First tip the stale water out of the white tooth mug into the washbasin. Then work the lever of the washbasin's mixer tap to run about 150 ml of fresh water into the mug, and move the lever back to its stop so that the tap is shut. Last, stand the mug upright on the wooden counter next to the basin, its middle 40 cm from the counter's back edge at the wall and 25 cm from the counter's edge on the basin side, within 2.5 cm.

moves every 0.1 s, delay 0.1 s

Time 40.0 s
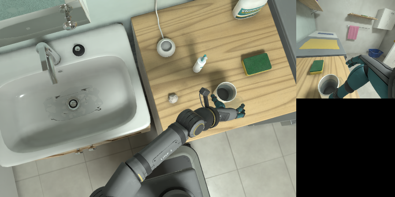C582 R561755287521581555593500464080t513489603i518589604m503589605e470706215

hold
hold
hold
hold
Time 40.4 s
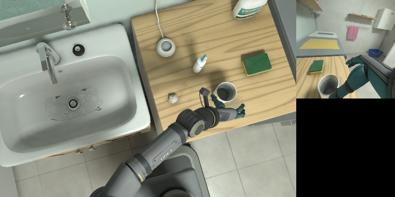C582 R561755287521581555593500464080t513489603i518589604m503589605e470706215

hold
hold
hold
hold
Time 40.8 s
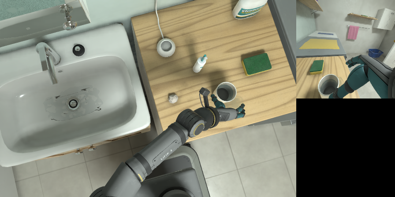C582 R561755287521581555593500464080t513489603i518589604m503589605e470706215

hold
hold
hold
hold
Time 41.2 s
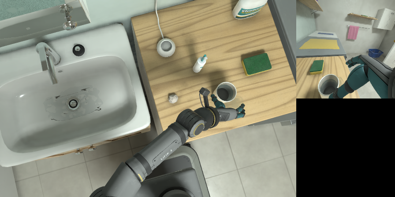C582 R561755287521581555593500464080t513489603i518589604m503589605e470706215

hold
hold
hold
hold
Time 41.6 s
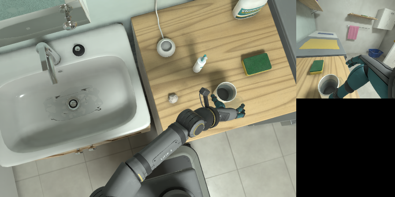C582 R561755287521581555593500464080t513489603i518589604m503589605e470706215

hold
hold
hold
hold
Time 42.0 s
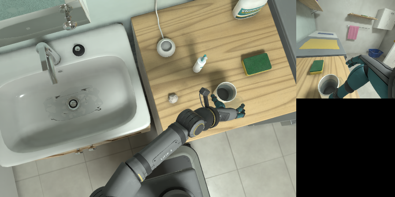C582 R561755287521581555593500464080t513489603i518589604m503589605e470706215

hold
hold
hold
hold
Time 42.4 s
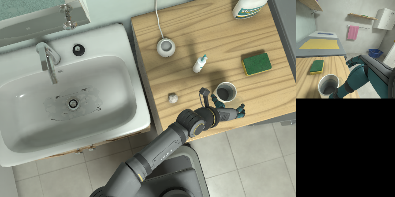C582 R561755287521581555593500464080t513489603i518589604m503589605e470706215

done
